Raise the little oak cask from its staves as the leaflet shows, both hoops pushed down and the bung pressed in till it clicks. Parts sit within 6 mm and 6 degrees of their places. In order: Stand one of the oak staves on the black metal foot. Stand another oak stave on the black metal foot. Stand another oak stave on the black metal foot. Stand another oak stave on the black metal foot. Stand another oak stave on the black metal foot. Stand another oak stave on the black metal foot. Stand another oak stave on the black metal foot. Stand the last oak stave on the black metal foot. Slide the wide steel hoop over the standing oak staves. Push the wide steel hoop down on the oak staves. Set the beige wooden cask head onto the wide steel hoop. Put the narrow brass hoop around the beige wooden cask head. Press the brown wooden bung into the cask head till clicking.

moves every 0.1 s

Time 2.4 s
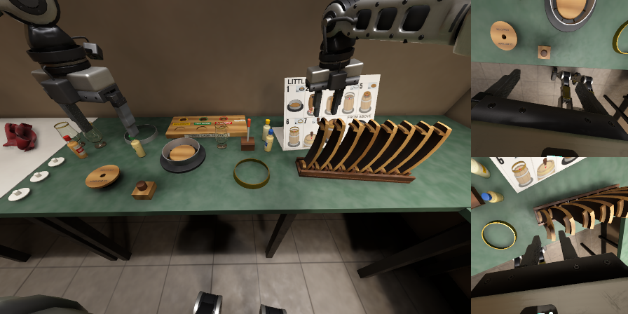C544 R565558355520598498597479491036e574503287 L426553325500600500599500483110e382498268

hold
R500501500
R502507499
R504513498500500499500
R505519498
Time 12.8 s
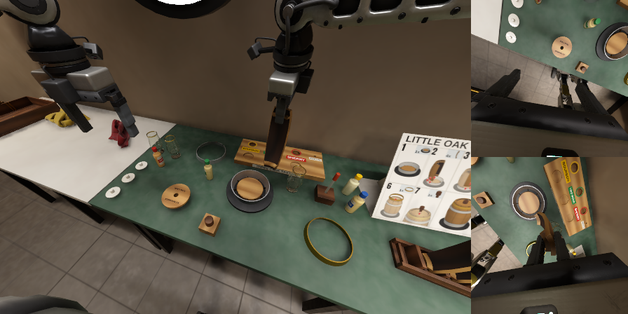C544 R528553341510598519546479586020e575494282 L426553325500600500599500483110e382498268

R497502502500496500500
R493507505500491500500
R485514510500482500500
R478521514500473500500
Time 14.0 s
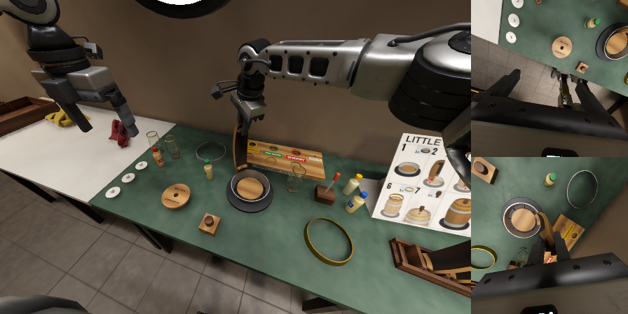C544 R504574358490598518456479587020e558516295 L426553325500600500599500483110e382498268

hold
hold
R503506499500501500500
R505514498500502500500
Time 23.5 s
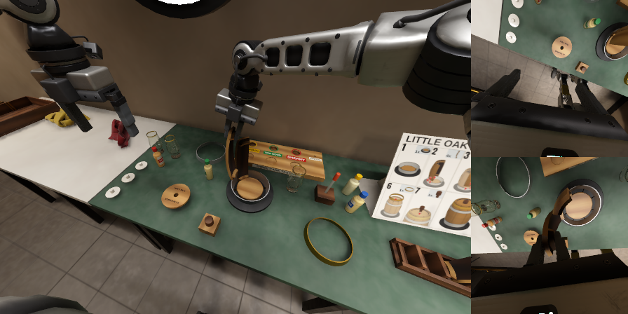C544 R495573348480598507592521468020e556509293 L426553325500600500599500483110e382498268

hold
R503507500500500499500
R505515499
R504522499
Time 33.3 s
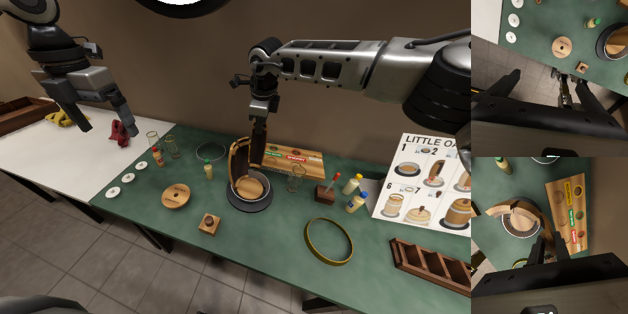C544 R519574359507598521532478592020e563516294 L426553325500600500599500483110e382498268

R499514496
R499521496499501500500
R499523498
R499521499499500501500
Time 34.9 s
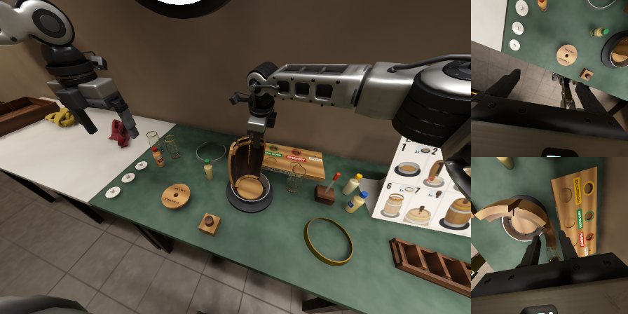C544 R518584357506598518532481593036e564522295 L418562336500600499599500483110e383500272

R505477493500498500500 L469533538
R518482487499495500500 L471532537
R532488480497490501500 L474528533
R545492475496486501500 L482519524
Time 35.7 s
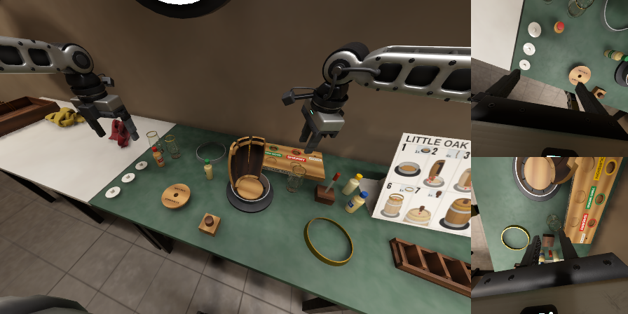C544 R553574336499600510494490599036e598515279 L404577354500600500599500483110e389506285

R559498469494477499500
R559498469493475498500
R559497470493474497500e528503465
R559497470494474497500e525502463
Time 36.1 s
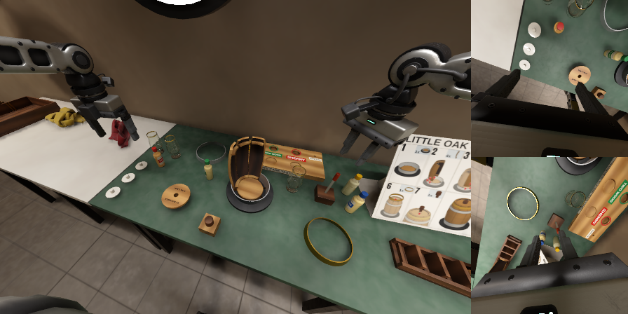C544 R578573322500600501457499591036e614518262 L404577354500600500599500483110e389506285

R560498470494475497500e522505463
R560498470494476496500e518506465
R560498472495477496500e515505466
R560498472496478495500
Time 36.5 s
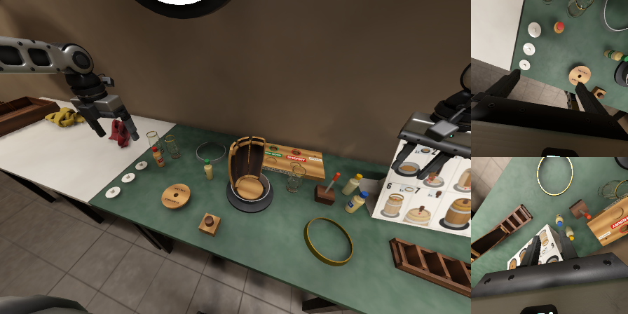C544 R604572309506600494429508569036e622520246 L404577354500600500599500483110e389506285

R560499473496479495500
R556499475496481496500
R548499478497484496500
R534499484499489497500
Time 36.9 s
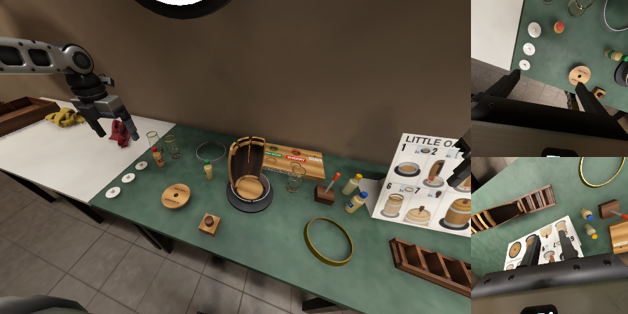C544 R627572299513599492414515548036e626524232 L404577354500600500599500483110e389506285

R521499490499493498500
R510499496
hold
hold
hold
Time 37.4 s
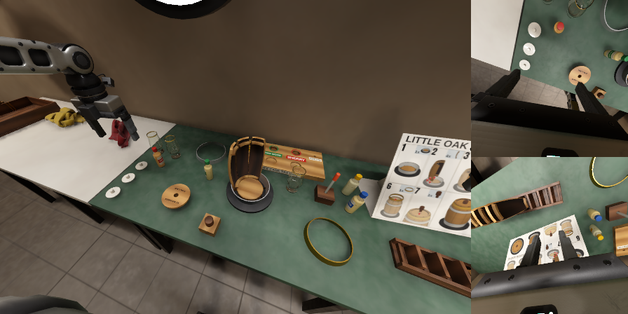C544 R631572297515599492412517544036e627525229 L404577354500600500599500483110e389506285

B500500499
B500500489
B500500472
R501501499 B500500458
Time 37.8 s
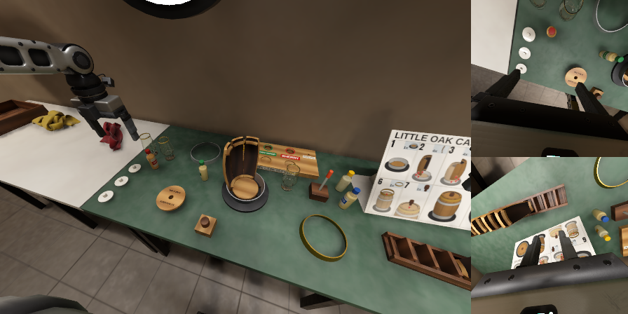C544 R631572297515599492412517544036e627525232 L405577354500600500599500483110e388506283

L502499501 B500500453
R501500499 B500500459
B500500476
L499501499
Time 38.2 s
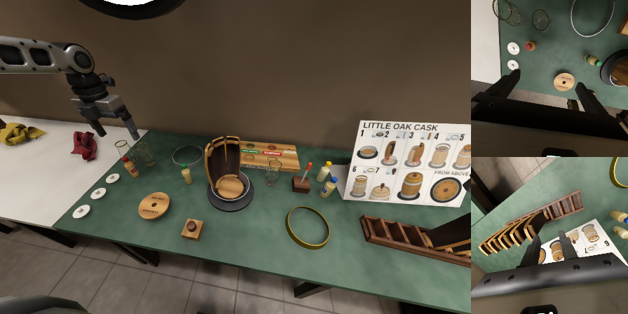C544 R631572297515599492412516544036e626525229 L405577354500600500599500483110e389505285

R498500502 L498501499
hold
R500500500
hold
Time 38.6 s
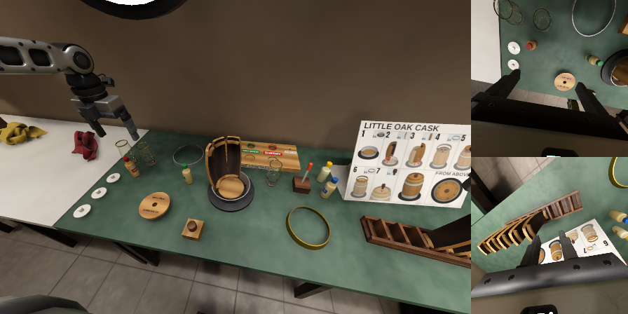C544 R631572297515599492412517544036e626525229 L404577354500600500599500483110e389506285

hold
hold
R506502498500498499500
R514505495500495499500
R524509490499491498500
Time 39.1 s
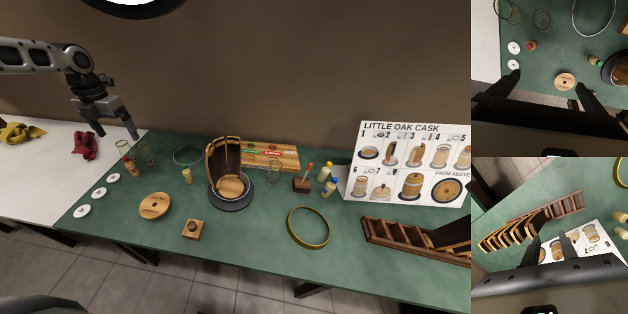C544 R634573296516598493411517541036e627526228 L404577354500600500599500483110e389506285

R531511488499488497500
R527509490499490498500
R518506493499493499500
R508503497
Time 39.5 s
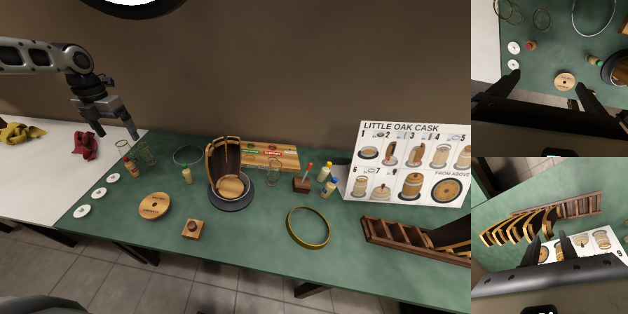C544 R644577291520598494406521527036e627528223 L404577354500600500599500483110e389506285

R502501499500499499500
hold
hold
R501506500
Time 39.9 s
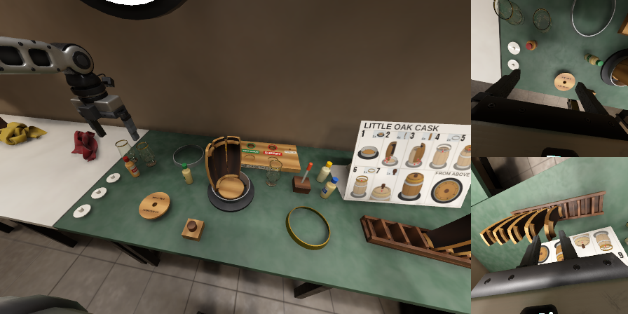C544 R645577291520598494406521526036e627528223 L404577354500600500599500483110e389506285

R503513500
R504520499
R505523498
R505520499
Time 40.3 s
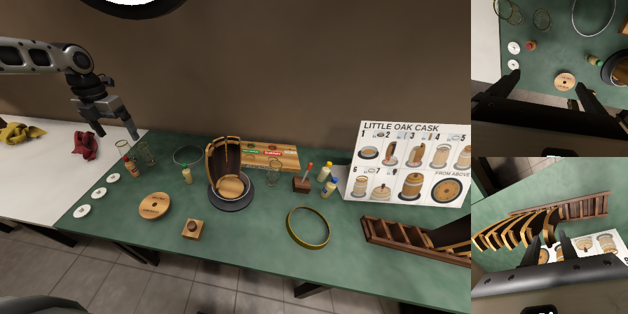C544 R647585291521598494406521526036e627529222 L404577354500600500599500483110e389506285

R503515499
R501509500
hold
hold
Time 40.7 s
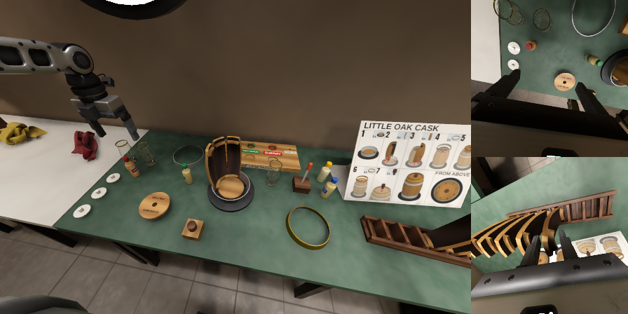C544 R648589291521598494406521527036e627530223 L404577354500600500599500483110e389506285

R500499500500500500464
hold
hold
hold
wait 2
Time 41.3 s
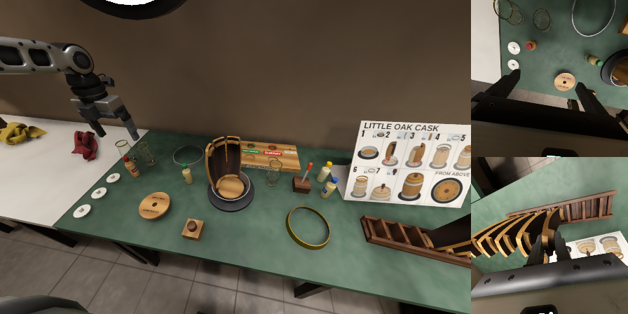C544 R648589291520598494406521527020e627530223 L404577354500600500599500483110e389506285

R500491500
R500482500
R499473500
R496469501500502500500
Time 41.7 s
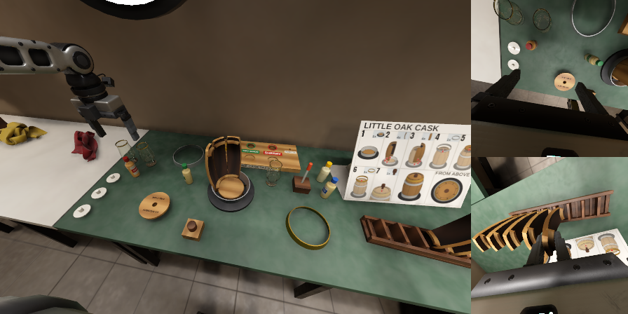C544 R647582290520598494406521527020e627529222 L404577354500600500599500483110e389506285

R485474504500506500500
R471484507500511500500
R454489510500517500500
R442491513500521501500e497488522
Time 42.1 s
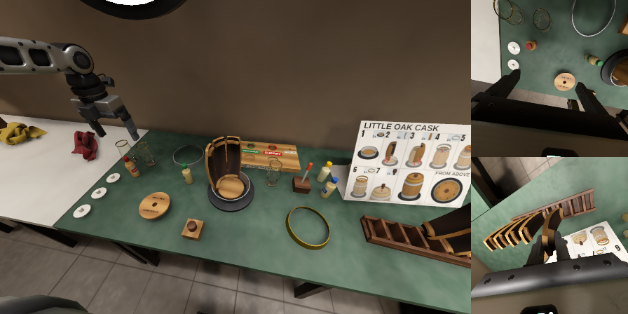C544 R635573293519598491412521542020e627527227 L404577354500600500599500483110e389506285

R436492514500523501500
R434493514500525500500
R433495515500526500500
R433496515500526501500
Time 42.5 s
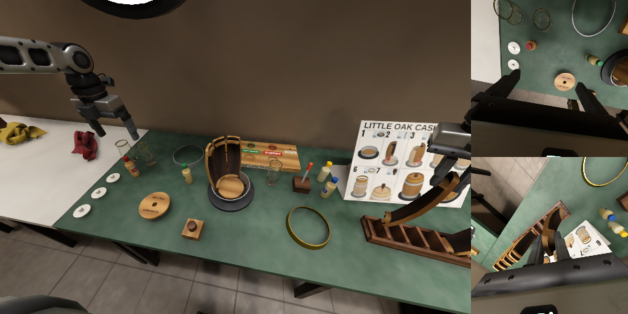C544 R607570300515598485433521571020e624522241 L404577354500600500599500483110e389505285

R432497516500526501500e483488542
R433499516500527500500e480487541
R433499516501528500500e476488541
R432500517501528501500e473491540
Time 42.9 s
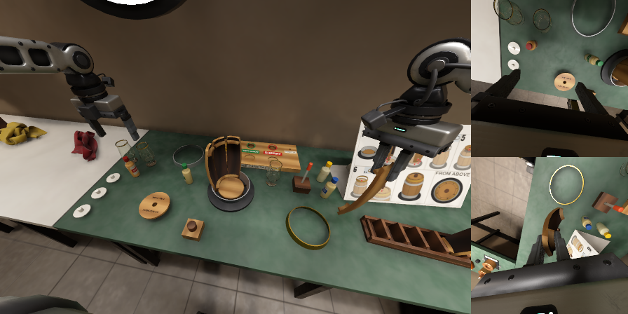C544 R577569307508598480466521592020e615516259 L404577354500600500599500483110e389506285

R432501517500528501500e469493540
R432501517500528501500e466494538
R432500517501527501500e463494535
R432500517501527501500e460494532
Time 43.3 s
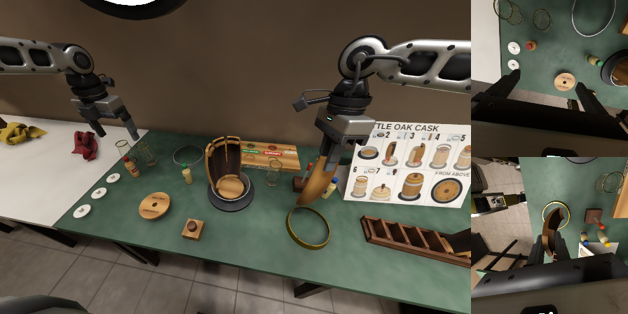C544 R548570314499598479505521598020e601514276 L404577354500600500599500483110e389506285

R432499517500527500500
R433498518500526500500
R433498519501525501500
R432499519501526501500
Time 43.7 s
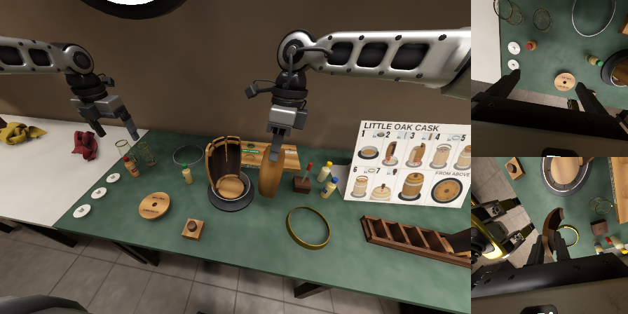C544 R519569322492598480542521588020e580512288 L404577354500600500599500483110e389506285

R432502519501526500500
R434505518501525500500
R439508516501522501500
R446510514501520501500
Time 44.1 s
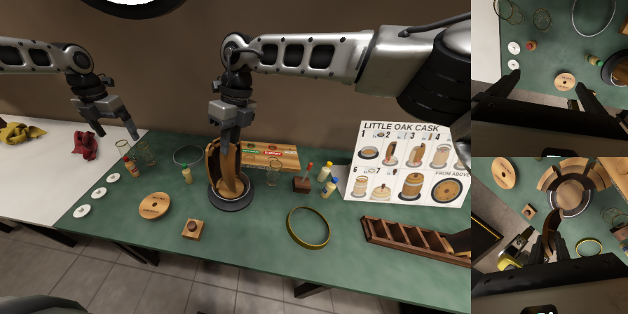C544 R490571329486598485571521567020e556514294 L404577354500600500599500483110e389506285

R462509511501515501500
R477506508501509500500
R490503505501504500500
hold
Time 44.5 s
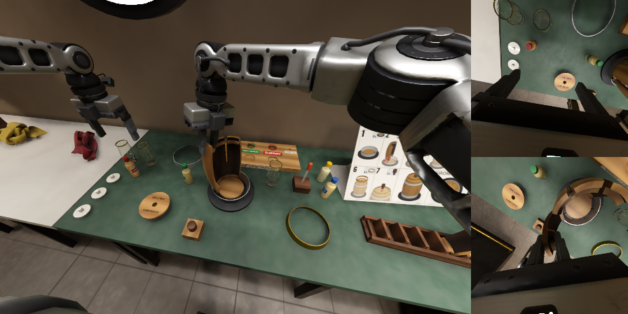C544 R478573332484598488580521556020e544516295 L404577354500600500599500483110e389506285

hold
hold
R502507502
R504514503
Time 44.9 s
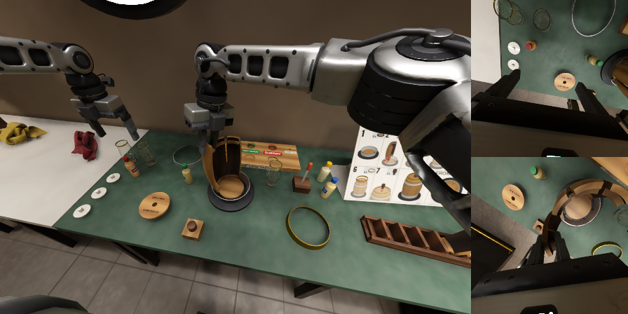C544 R479575332483598488580520556020e545517295 L404577354500600500599500483110e389506285

R504521503501501500500
R502523502
R501521501501500499500
R500516501
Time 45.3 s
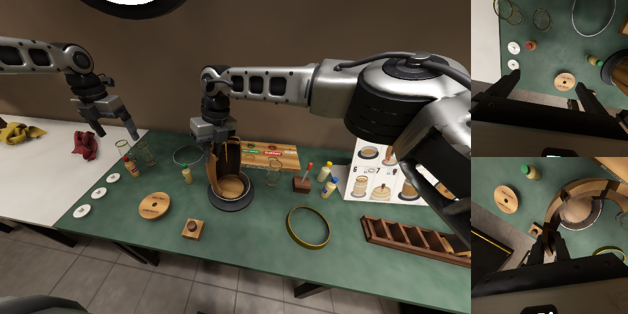C544 R480584333484598489581519556020e546522296 L404577354500600500599500483110e389506285

R499512500
R500510500
Re498498500
R500502500
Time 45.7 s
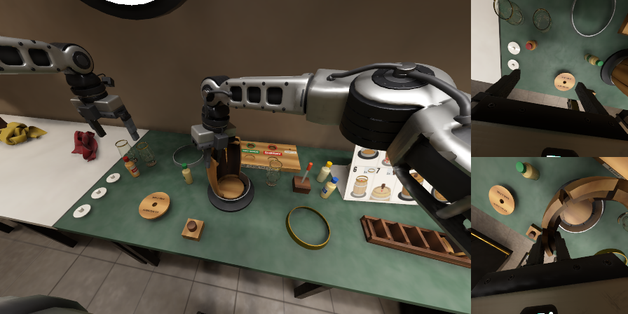C544 R480588333484598489581519556020e545523296 L404577354500600500599500483110e389506285

hold
hold
R500500500500500500516
hold
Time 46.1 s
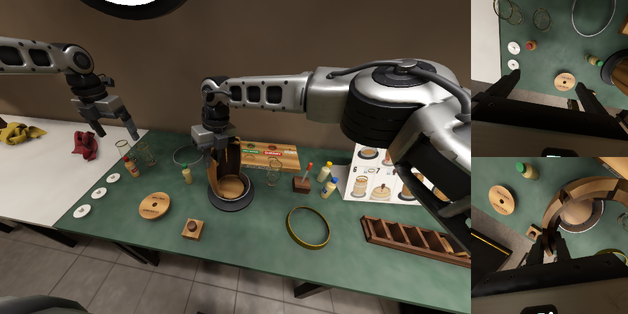C544 R480589333484598490581519556035e545523296 L404577354500600500599500483110e389506285

hold
hold
R501496501
R502488502
R505480502
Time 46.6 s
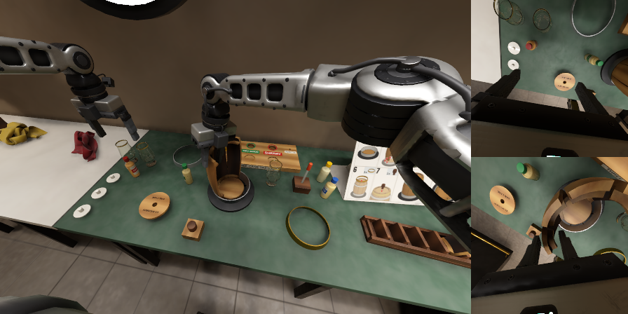C544 R480587334485598489581519556036e545521295 L404577354500600500599500483110e389506285

R509477501
R521480497501502499500
R537487492501504498500
R551493488501506498500
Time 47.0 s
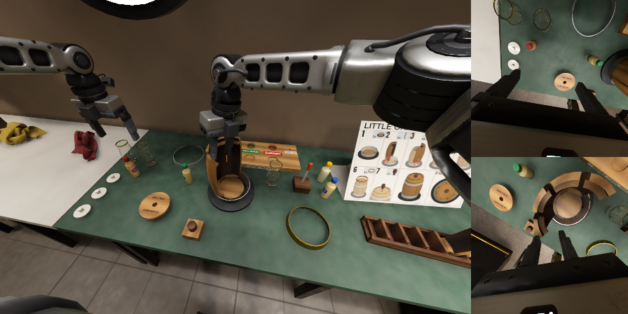C544 R490578332486599491583517553036e556515295 L404577354500600500599500483110e389506285

R560495485501508497500
R565496484502508497500
R566497483501508496500
R566498483501509496500
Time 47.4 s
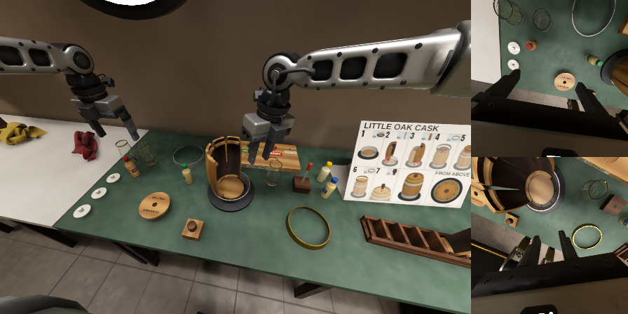C544 R517576325489599496589512543036e581509287 L404577354500600500599500483110e389506285

R566499483501509496500
R567500483501509495500e546493465
R567500483501510495500
R566499484501511495500
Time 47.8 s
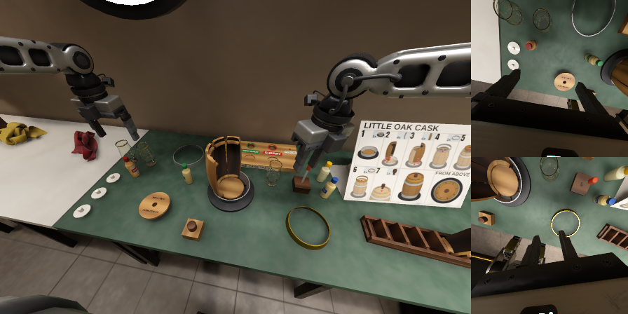C544 R546576317495600499595505530036e602506271 L404577354500600500599500483110e389506285

R567500484501511494500
R568500483500512494500
R568500483500512494500e528508457
R568500483500511494500e524510457
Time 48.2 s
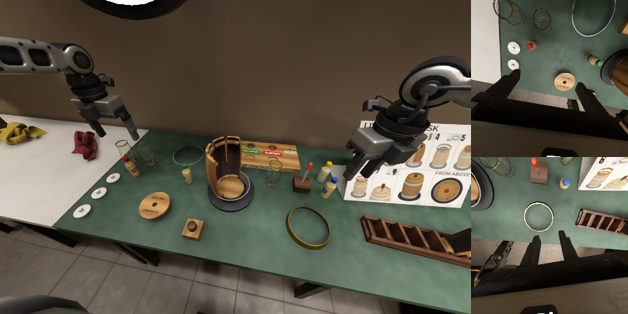C544 R575576310502600501599498513036e617510252 L404577354500600500599500483110e389506285

R567500483500511494500
R567500483500511494500
R568500483500510494500
R569499483499510494500
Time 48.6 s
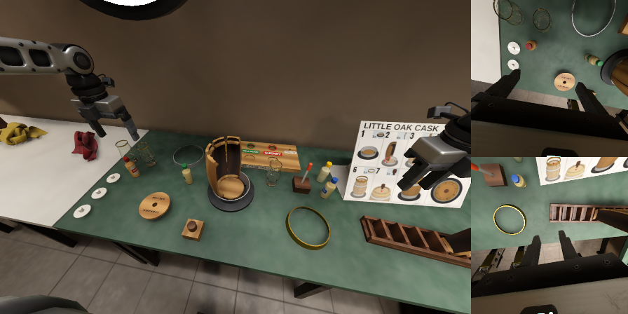C544 R604576302510600501599490497036e625518234 L404577354500600500599500483110e389506285

R569499483499510495500
R568500483499510495500
R568500483499509495500
R566501484499508495500
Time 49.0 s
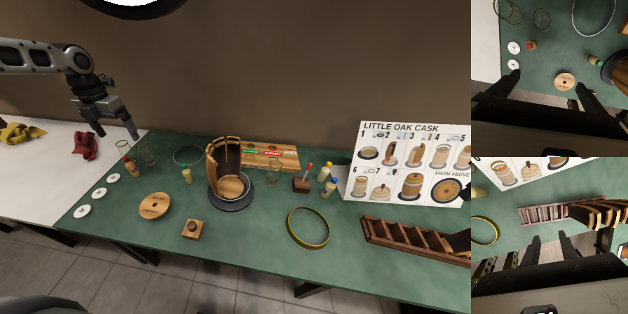C544 R633576294516599498597484482036e627525223 L404577354500600500599500483110e389506285

R563503485499508496500
R551503488499506496500
R535502492499504497500
R520501496499502498500
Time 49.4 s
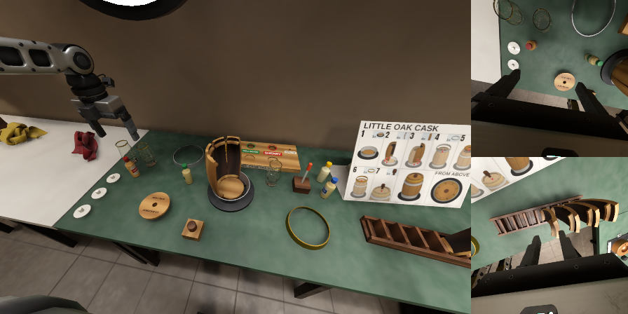C544 R655577288520598495594480474036e627527221 L404577354500600500599500483110e389506285

hold
R502499500
hold
hold
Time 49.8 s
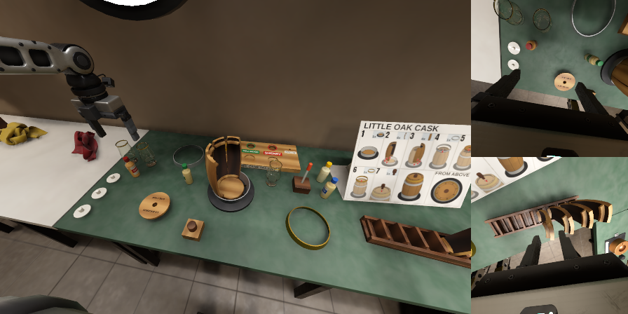C544 R657577288520598494594479473036e627527221 L404577354500600500599500483110e389506285

R501507500
R503514499
R504520498
R505523499
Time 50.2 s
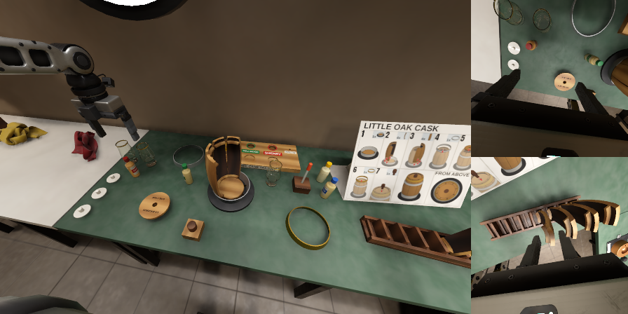C544 R658583288521598494594479473036e627528221 L404577354500600500599500483110e389506285

R504520499
R503515499
R502509499
hold
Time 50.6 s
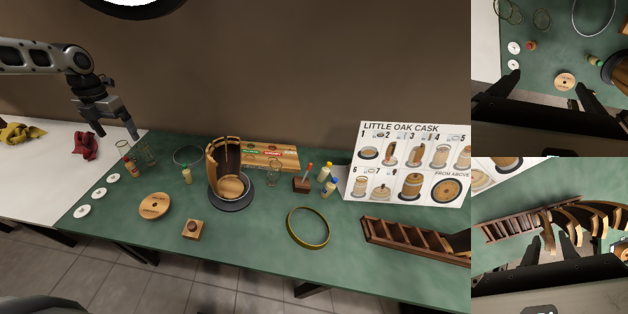C544 R659589287521598494594479473036e627528222 L404577354500600500599500483110e389506285

hold
R500499500500500500464
hold
hold
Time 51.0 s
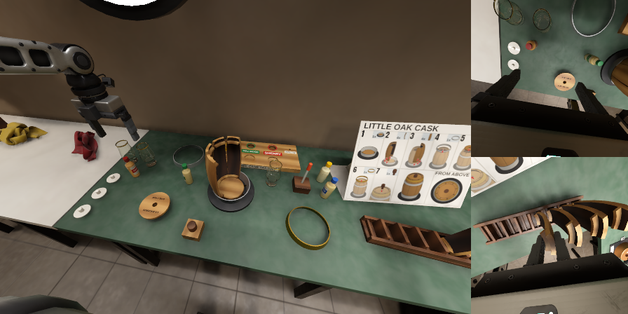C544 R659589287520598494594479473020e627528222 L404577354500600500599500483110e389506285

hold
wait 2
R500492500
R500483501
R499474501
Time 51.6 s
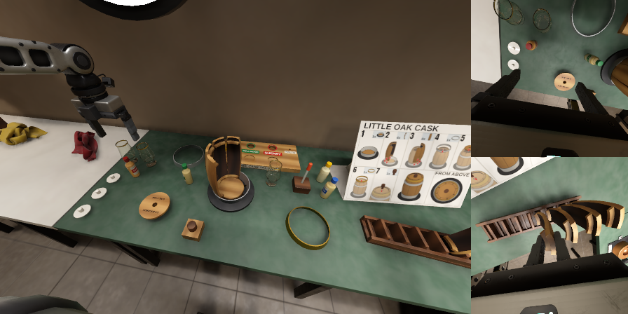C544 R659584287520598494594479473020e627528221 L404577354500600500599500483110e389506285

R497468501
R486474504500499500500
R472483508500497500500
R457488513500494500500
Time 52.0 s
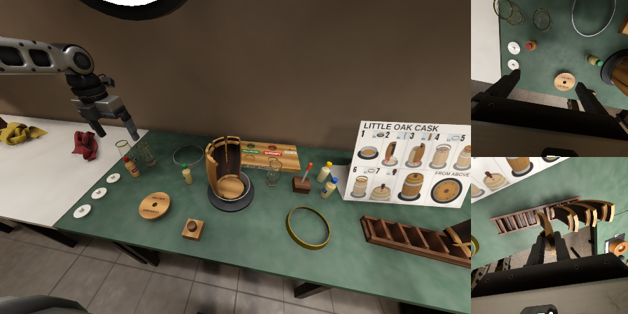C544 R651574290521598495595479476020e627527222 L404577354500600500599500483110e389506285

R445490516500493500500
R439491518499492500500
R438492519499492501500e497485521
R437493519500492501500e495481525
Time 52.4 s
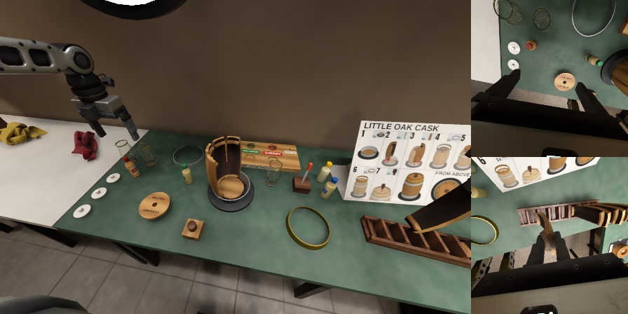C544 R624570298521598497597478488020e626523228 L404577354500600500599500483110e389505285

R437493519500491501500
R437495518500490501500
R437496519500489501500
R437497519500488500500
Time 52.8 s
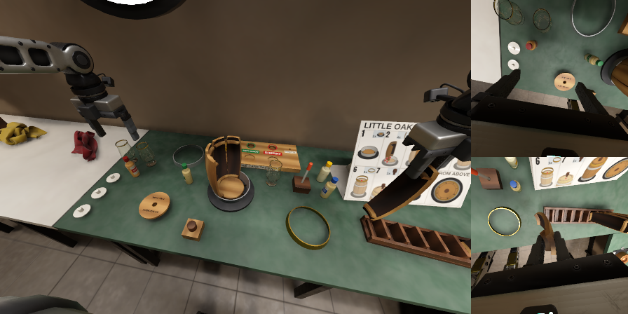C544 R597568306521598500598479504020e622515242 L404577354500600500599500483110e389506285

R437499520500488500500e479481542
R437500520500487501500e474482543
R438500521500486501500e470485543
R438501522501487501500e465489543
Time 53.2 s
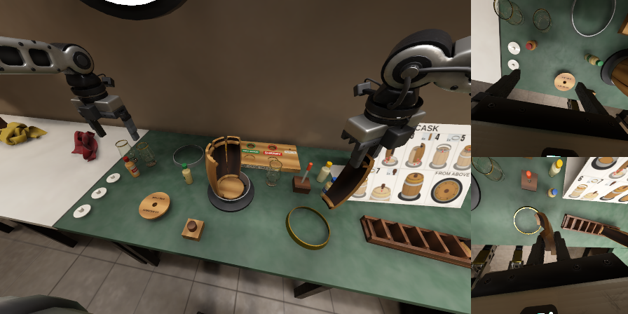C544 R569568315521598504595479523020e611508261 L404577354500600500599500483110e389506285

R438500522501487500500e461491541
R438498523500487500500e458494539
R439497523500487501500e455496536
R440499526501488501500e452498532
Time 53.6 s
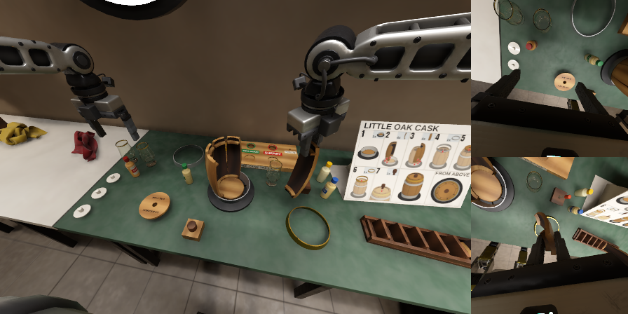C544 R542567326519598508589479541020e593505279 L404577354500600500599500483110e389506285

R442501530501489500500
R446505536500491500500
R451508541500492501500
R458511542501494501500
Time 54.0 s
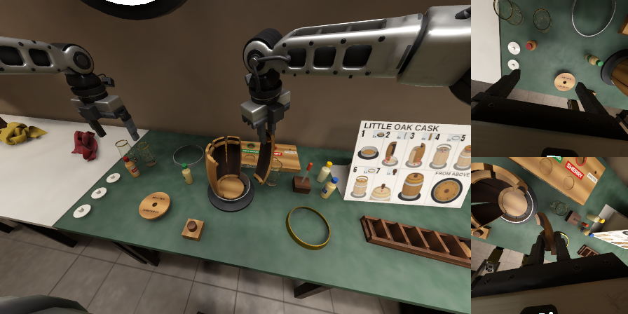C544 R519570342517598510583480553020e569508291 L404577354500600500599500483110e389506285

R465512540501495500500
R476509530
R486506519501498500500
R496502510
